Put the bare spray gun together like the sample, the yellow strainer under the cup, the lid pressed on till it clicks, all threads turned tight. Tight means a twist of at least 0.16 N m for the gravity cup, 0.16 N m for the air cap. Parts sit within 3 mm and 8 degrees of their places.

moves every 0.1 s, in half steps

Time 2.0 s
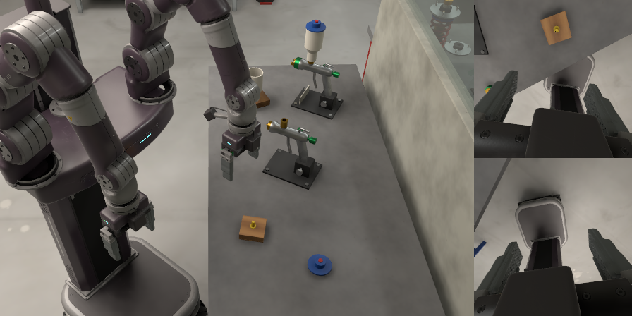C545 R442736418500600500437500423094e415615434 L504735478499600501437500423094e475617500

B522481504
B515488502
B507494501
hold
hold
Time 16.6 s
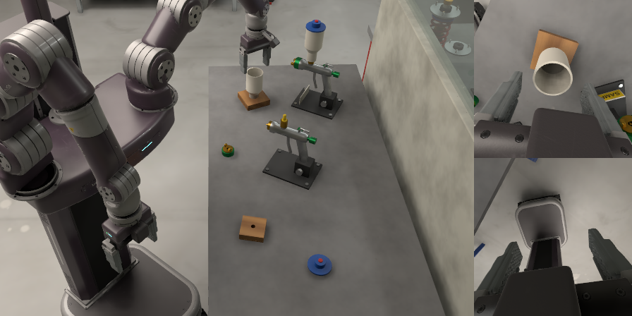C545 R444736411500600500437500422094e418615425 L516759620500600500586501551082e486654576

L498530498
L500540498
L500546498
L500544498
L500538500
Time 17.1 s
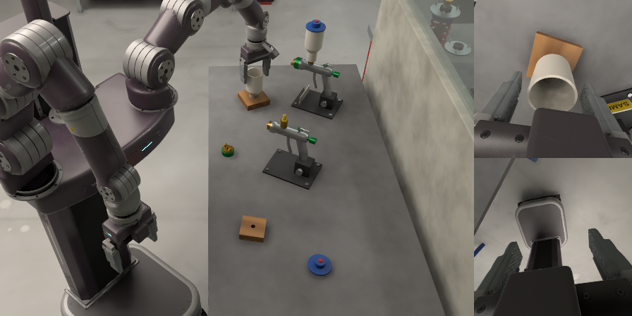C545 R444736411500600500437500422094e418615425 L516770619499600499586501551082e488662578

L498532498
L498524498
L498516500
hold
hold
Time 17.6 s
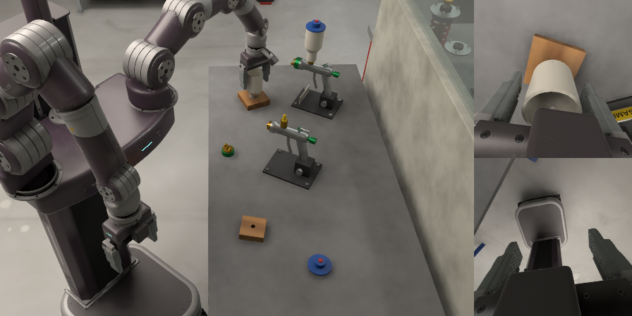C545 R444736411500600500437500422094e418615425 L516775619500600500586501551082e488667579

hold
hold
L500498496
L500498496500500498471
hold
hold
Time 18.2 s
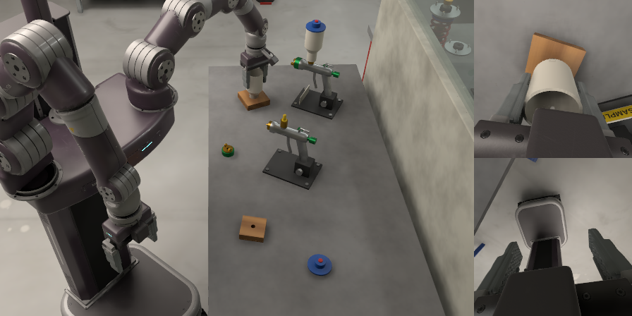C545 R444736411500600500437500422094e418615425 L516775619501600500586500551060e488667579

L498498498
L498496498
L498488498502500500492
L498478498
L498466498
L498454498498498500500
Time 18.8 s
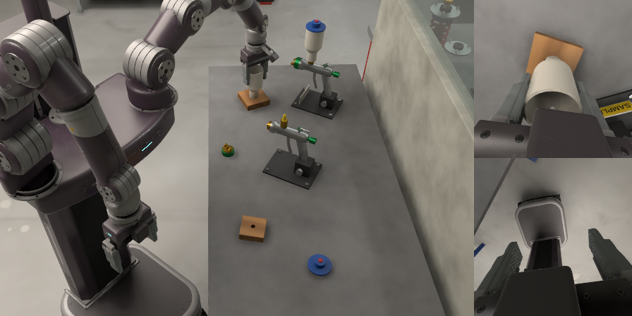C545 R444736411500600500437500422094e418615425 L516770619500600501586499551060e488663578

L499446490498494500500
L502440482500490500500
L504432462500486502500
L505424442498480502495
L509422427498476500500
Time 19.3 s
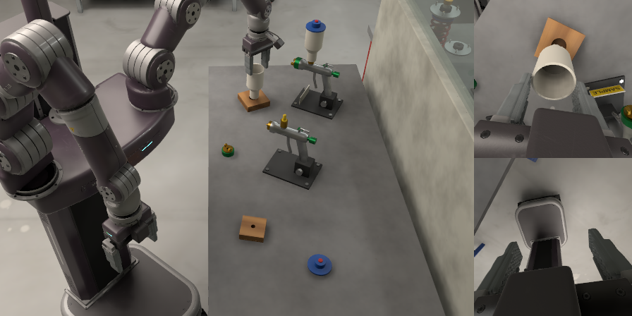C545 R444736411500600499437500422094e418615425 L518753610500600500578500562059e487648571

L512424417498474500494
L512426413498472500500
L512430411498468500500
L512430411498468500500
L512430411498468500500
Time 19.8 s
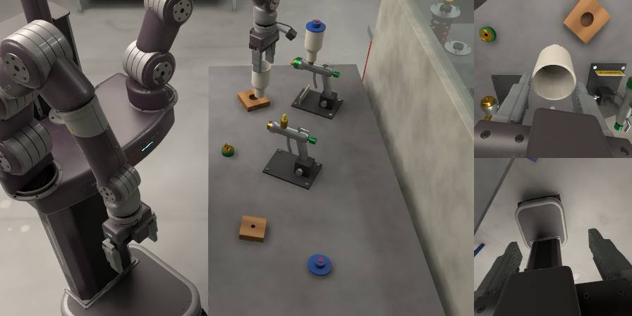C545 R444736411500600499437500422094e418615425 L522734587500600501559499581059e485628554

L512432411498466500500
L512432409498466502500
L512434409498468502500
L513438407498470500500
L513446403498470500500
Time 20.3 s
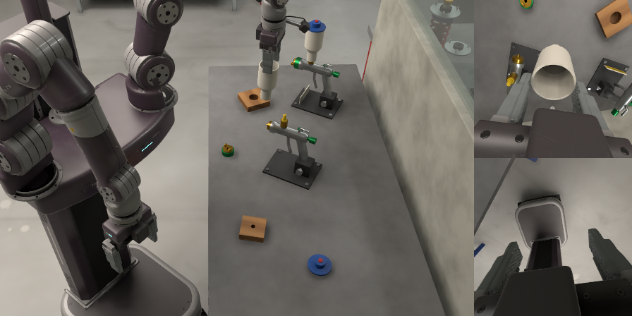C545 R444736410500600500437500422094e418615425 L526717563500600501532499595059e479616537

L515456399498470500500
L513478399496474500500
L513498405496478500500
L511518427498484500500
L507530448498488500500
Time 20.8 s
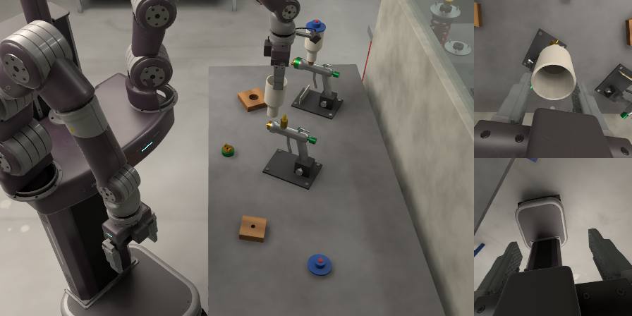C545 R444736410500600500437500422094e418615425 L530714542500600501514499599059e478613526

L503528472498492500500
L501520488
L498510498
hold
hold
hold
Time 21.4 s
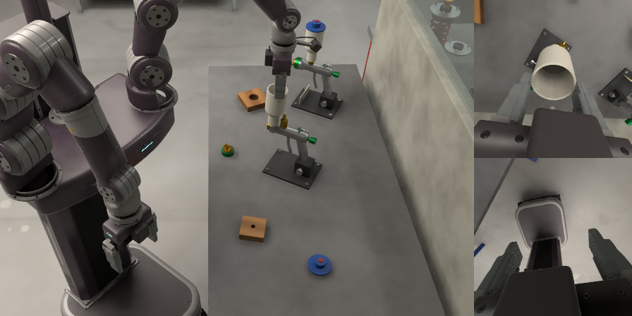C545 R444736410500600500437500422094e418615425 L531719538500600500510500599059e480614525

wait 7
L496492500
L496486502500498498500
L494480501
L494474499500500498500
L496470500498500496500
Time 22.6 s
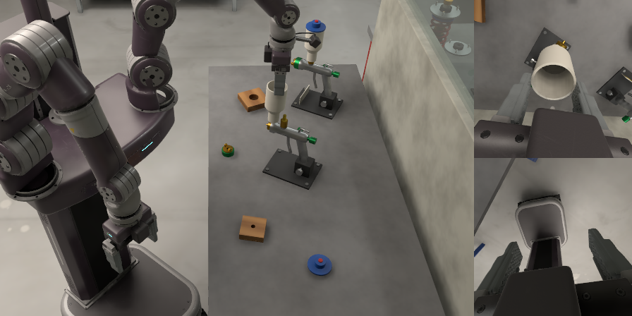C545 R444736410500600500437500422094e418615425 L531716538501600500510500600059e478613524

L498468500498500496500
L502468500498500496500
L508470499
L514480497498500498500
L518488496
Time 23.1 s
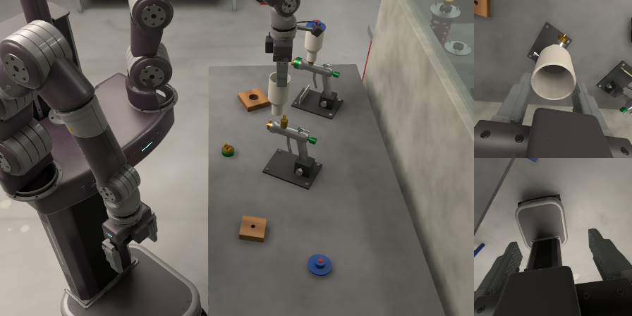C545 R444736410500600500437500422094e418615425 L533709538504600498509501600059e474611524

L518494498500500498500
L516498497
L512504497
L508510499
L502514498
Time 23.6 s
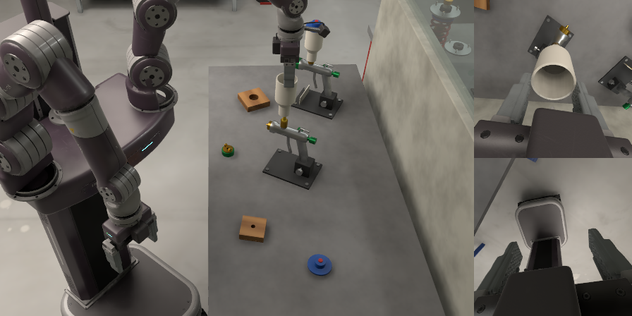C545 R444736410500600500437500422094e418615425 L537709538505600499509501600059e478612524

L498516500500500498500
L498514500
L496510500
hold
L496500500
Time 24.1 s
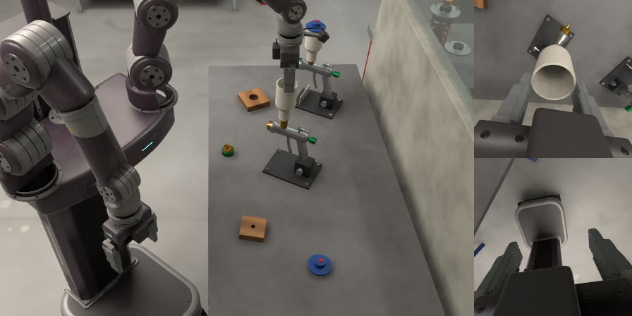C545 R444736410500600500437500422094e418615425 L537714538506600499509501600059e479613525

L498498500
hold
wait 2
L496504500
L496510500
L498512500
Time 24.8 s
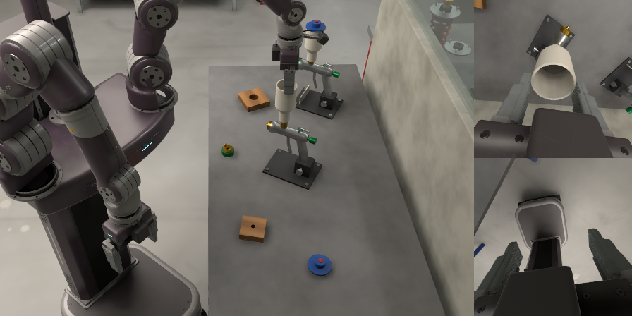C545 R444736410500600500437500422094e418615425 L537715538505600499509501600059e480614525

L498512500
L498510500
L496506500
L496502498
hold
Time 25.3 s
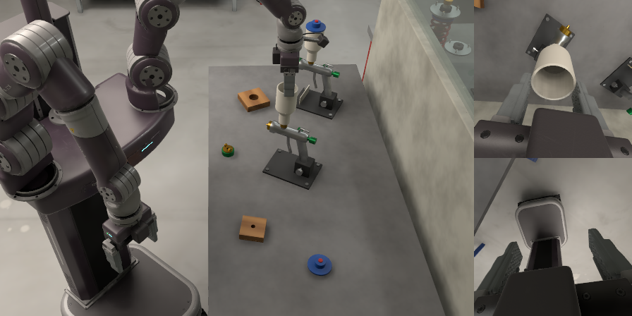C545 R444736410500600500437500422094e418615425 L538717538506600499509501600059e481615525

hold
hold
L494504499500500500512
hold
L498500500
hold
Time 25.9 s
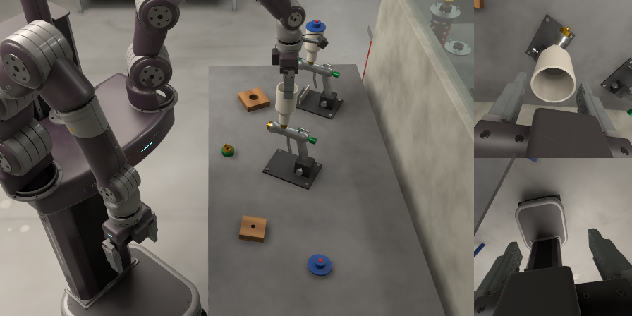C545 R444736410500600500437500422094e418615425 L537718538506600499509501600071e482615525

L496500500500500502500
L494508499
L494520499502500504500
L494532501503500508500
L494536501
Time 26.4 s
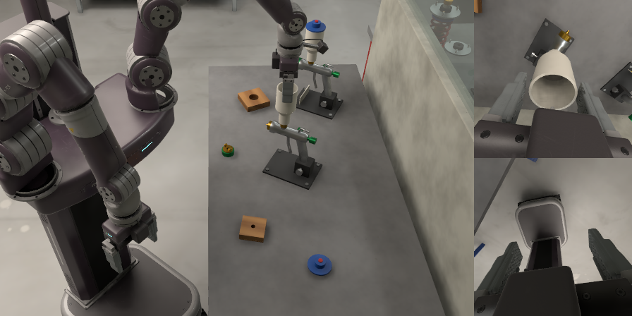C545 R444736410500600500437500422094e418615425 L536722538502600500509500600071e485617525

L496534502502500504500
L496526500
L496518500
L496510500
hold
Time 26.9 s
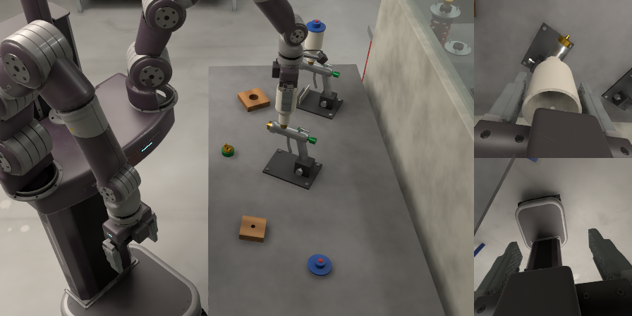C545 R444736410500600500437500422094e418615425 L536729538499600500510500600071e489620526

hold
hold
L500498500
L500498500500500498483
hold
hold
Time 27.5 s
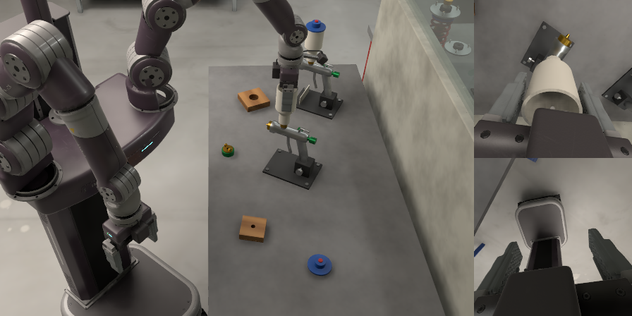C545 R444736410500600500437500422094e418615425 L536730538500600500509500600071e489621526

hold
hold
hold
L498498500500504500500
L496498500500516500493
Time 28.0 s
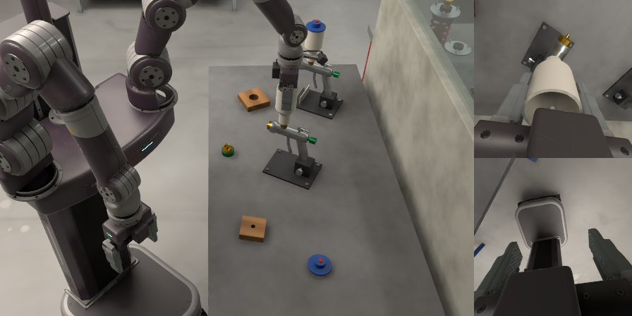C545 R444736410500600500437500422094e418615425 L536730538500600500512500599059e489621526

L496500500500534500504
L496500500500566500500
L496500500500596500500
L496500502502608500500
L496500502502612500500
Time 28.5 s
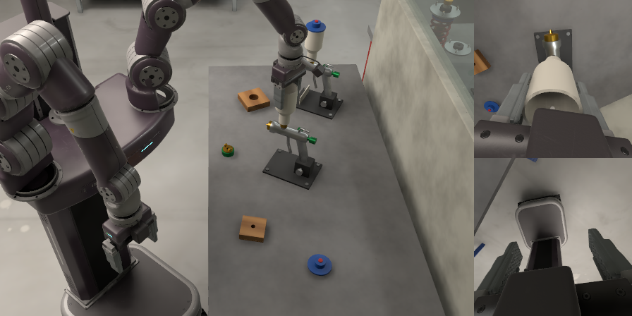C545 R444736410500600500437500422094e418615425 L536730538500600500577500564059e489621526

L496500502502612500500
L496500502502612498500
L498500502502612498500
L498500502502612498500
L498500502502612498500
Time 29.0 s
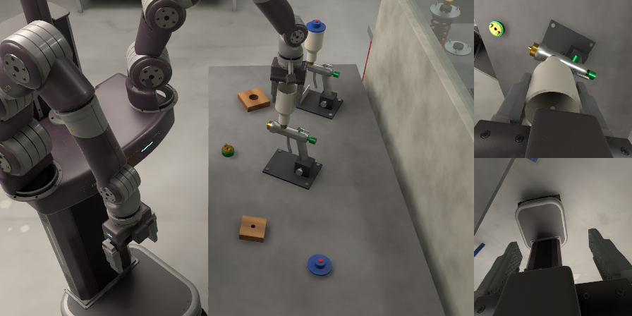C545 R444736410500600500437500422094e418615425 L536730538500600500597500476059e489621526

L498498502502612498500
L498498502500610498500
L498498500500612498500
L498498500502612498500
L498498500500612498500
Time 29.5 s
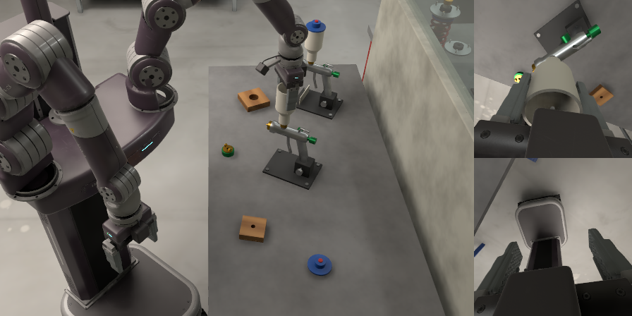C545 R444736410500600500437500422094e418615425 L536730538499600500519500402059e489621526

L498498500500612498500
L498498500500612498500
L498498500500612498500
L498498500500612498500
L498498500500612498500
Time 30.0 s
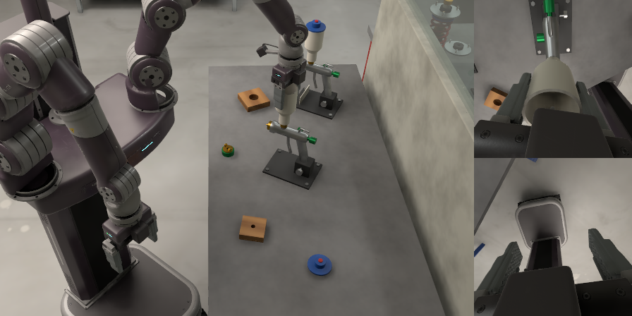C545 R444736410500600500437500422094e418615425 L536730538499600500425499434059e489621526

L498498500500612498500
L498498500500610498500
Re498500500 L498498500500610496500e502492500
L498498500500612496500
L498498500500612498500
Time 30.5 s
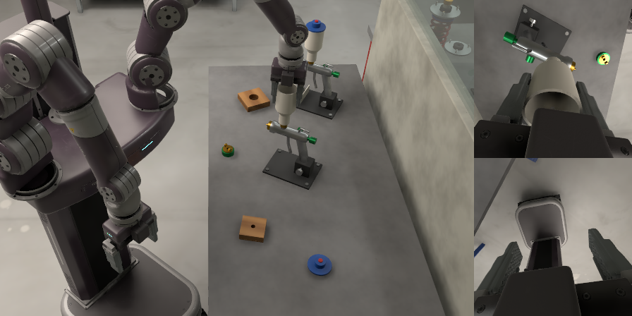C545 R444736410500600500437500422094e417615425 L536730538499600500405499531059e490620527

L498498500500612498500
L498496500500606496500
L498494500500582496500
L498492500500552498500
L498492500500524498500
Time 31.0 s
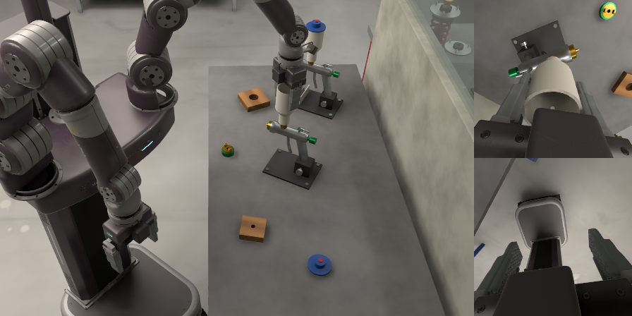C545 R444736410500600500437500422094e417615425 L536730538499600500450499587059e490620526

L498492500500508498500
hold
hold
L498492500500500498514
hold
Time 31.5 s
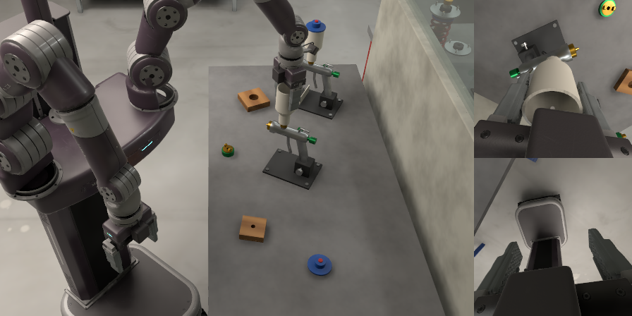C545 R444736410500600500437500422094e417615425 L537729538500600500452500588073e490620526

hold
hold
L496500500500492500500
L496500500498452500500
L496498500498412500500
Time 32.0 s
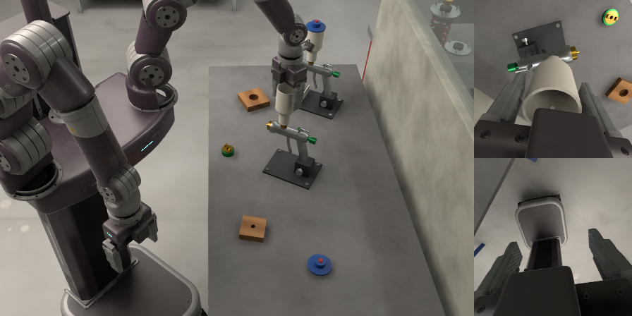C545 R444736410500600500437500422094e417615425 L536729538500600500432500574073e489620526

L496498500500392500500
L496498500500388500500
L498498500498388500500
L498498500498388500500
L498498500500388500500
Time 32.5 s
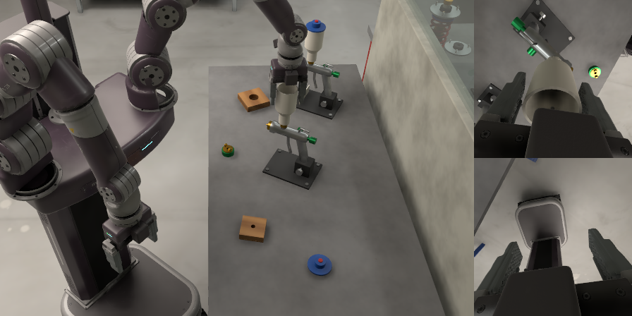C545 R444736410500600500437500422094e417615425 L536729538500600500402500480073e489620526

L496498500500388500500
L496498500498388500500
L498498500498388500500
L498496500498388500500
L498498500498388500500
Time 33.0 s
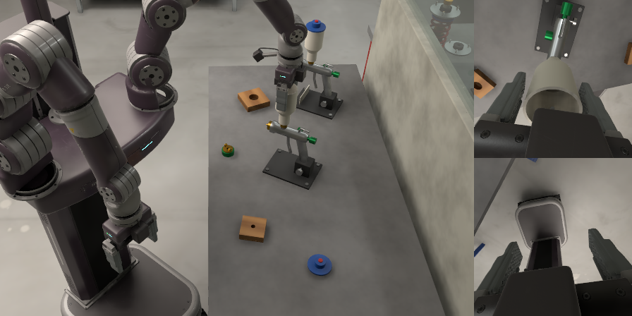C545 R444736410500600500437500422094e417615425 L536729538500600500468500405073e489620526

L496498500498388500500
L496498500498388500500
L498498500498388500500
L498498500500388502500
L498496500500388502500
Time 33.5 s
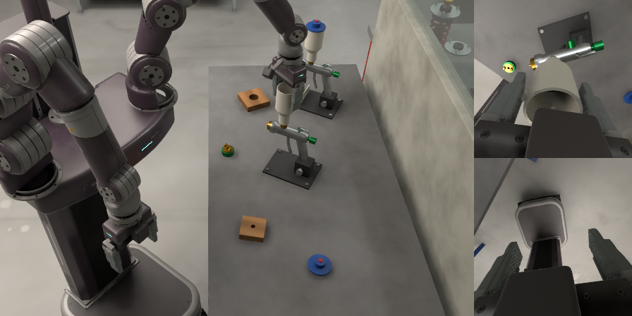C545 R444736410500600500437500422094e417615425 L536729538499600500565501424073e489620526

L498496498498388500500
L498498500498388498500
L496498500500388500500
L496498500500388500500
L498498500498394500500
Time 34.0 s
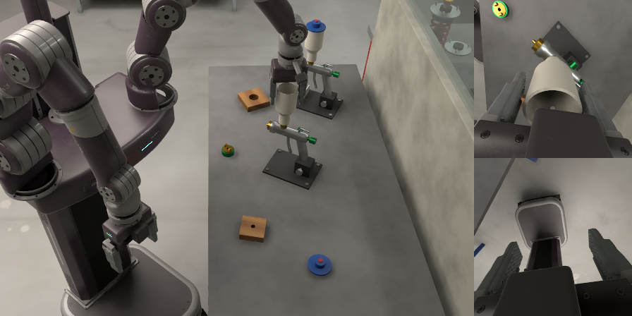C545 R444736410500600500437500422094e417615425 L536729538500600500598500518073e489620526

L498500500498420500500
L498502500500448500500
L498502500500474498500
hold
L496498500500500500500
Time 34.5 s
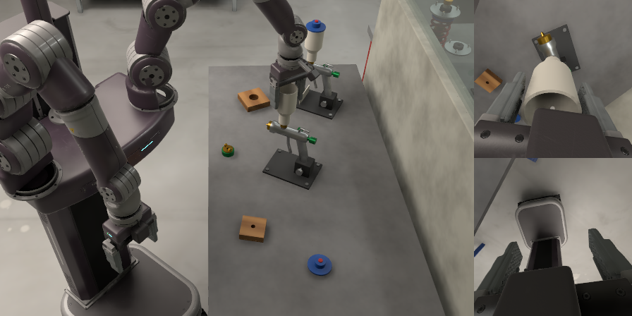C545 R444736410500600500437500422094e417615425 L536730538500600500587500549073e489620527

L496498500500502500483
hold
hold
hold
L498498500502508500500
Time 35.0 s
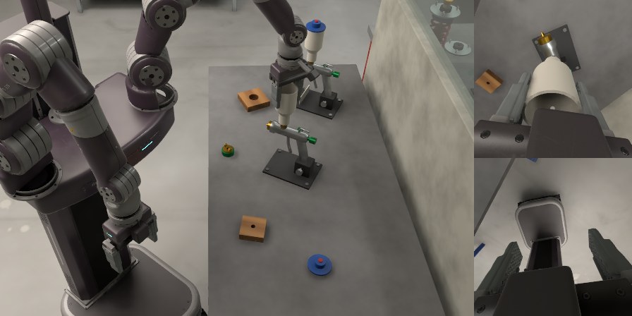C545 R444736410500600500437500422094e417615425 L536730538500600500588500548060e489620527

L498498500502544500496
L498498500500582500500
L498498500500600500500
L496496500500604500500
L496496500502606500500
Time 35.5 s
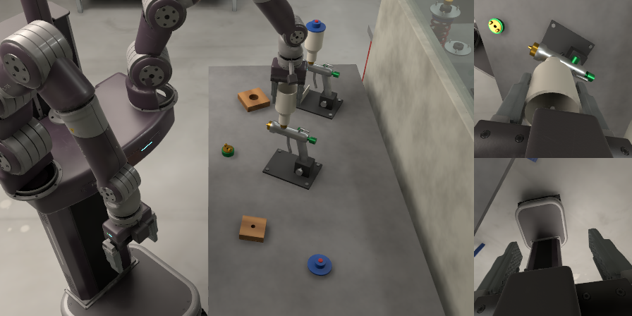C545 R444736410500600500437500422094e417615425 L536730538500600500596500471059e490621527

L496496500502606498500
L496496500500606500500
L496496500500606500500
L496496500502606500500
L496496500502604498500
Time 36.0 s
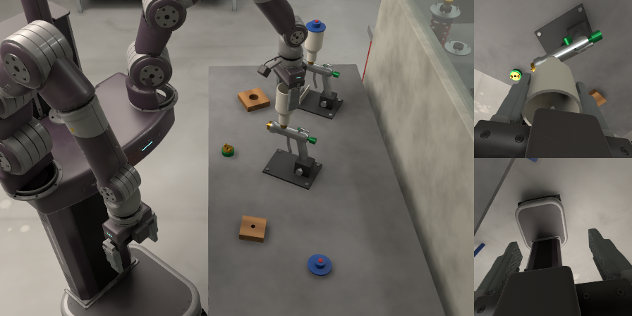C545 R444736410500600500437500422094e417615425 L536730538500600500529500404059e489621526

L496496500502606498500
L496496500502606500500
L496496500502606500500
L496496502502606500500
L496496502502606498500
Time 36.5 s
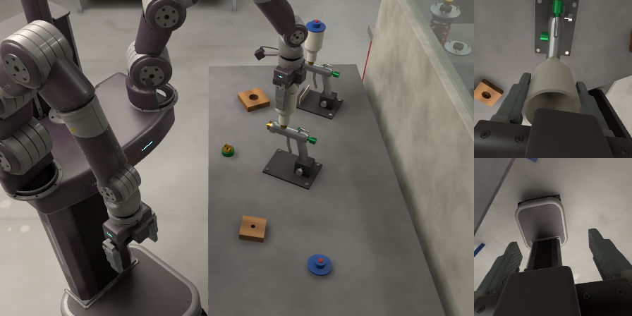C545 R444736410500600500437500422094e417615425 L536730538500600500437500422059e489621526

L496496502502606498500
L498496502502606498500
L498496502502606498500
L498496500502606498500
L498496500500606498500
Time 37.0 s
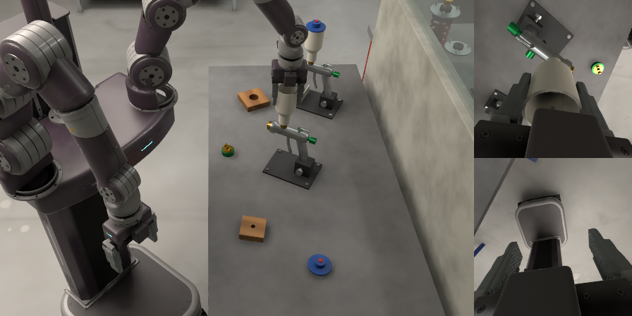C545 R444736410500600500437500422094e417615425 L536730538499600500401499510059e490621526

L498496500500606498500
L498496502500606498500
L498496502500604498500
L498496500500598498500
L498496500500562498500
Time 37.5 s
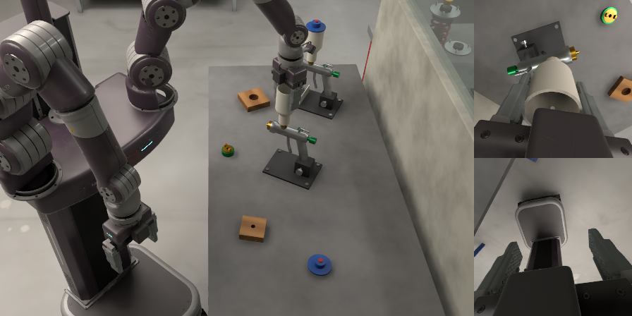C545 R444736410500600500437500422094e417615425 L536730538499600500448500585059e490621526

L498496500500522498500
hold
L498496500500500498500
L498496500500500498514
hold
hold
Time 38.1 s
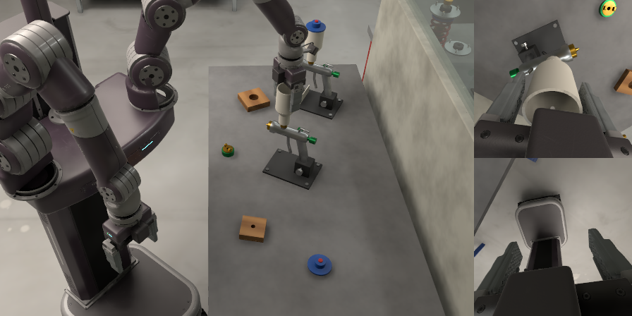C545 R444736410500600500437500422094e417615425 L536730538500600500451500587073e489621526

hold
L496498500500492500500
L496498500500458500500
L498498500500420500500
L498498500500402500500
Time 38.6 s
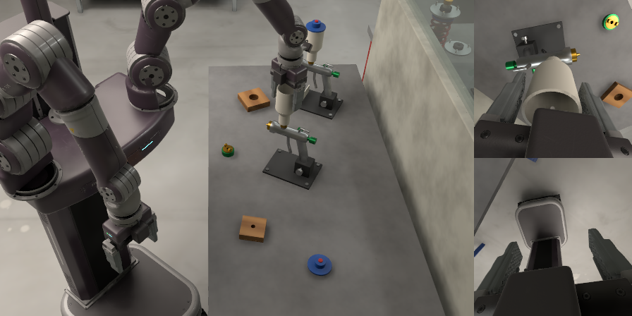C545 R444736410500600500437500422094e417615425 L536730538500600500427500569073e489621526

L498496500498398500500
L496496500498398500500
L496498500500398500500
L498498500500398500500
L498498500500398500500
